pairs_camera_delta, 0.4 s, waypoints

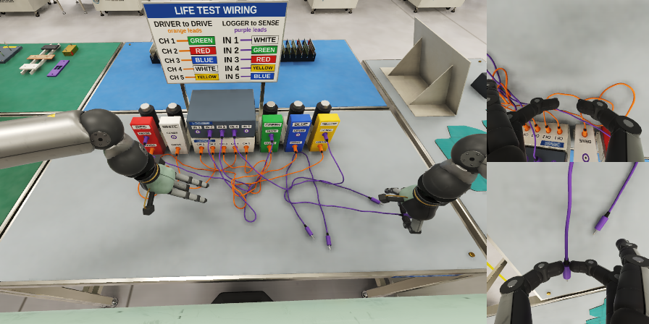R 481 160 659, 21 52 83, 9 -85 51, 6, tips 0 -15 128, 23 80 144, 0 10 130, -23 82 143. L -213 92 669, 13 44 89, -99 -3 16, 24, tips 0 22 129, 23 -102 129, 0 -20 130, -23 -101 131. Base. Head -2 53. Camera 695, 0 -60 -80

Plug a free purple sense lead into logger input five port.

R: position x=-81 y=-43 z=-20 rotation rx=+1.6 ry=-5.4 rz=-7.3 grip=-6 thumb thumb_x=+0 thumb_y=+10 thumb_z=-5 index index_x=+0 index_y=-2 index_z=+1 middle middle_x=+0 middle_y=-14 middle_z=-8 ring ring_x=+0 ring_y=-4 ring_z=+1 | L: position x=+0 y=+0 z=+0 grip=+1 thumb thumb_x=+0 thumb_y=+0 thumb_z=+0 index index_x=+0 index_y=+0 index_z=+0 middle middle_x=+0 middle_y=+0 middle_z=+0 ring ring_x=+0 ring_y=-3 ring_z=-3
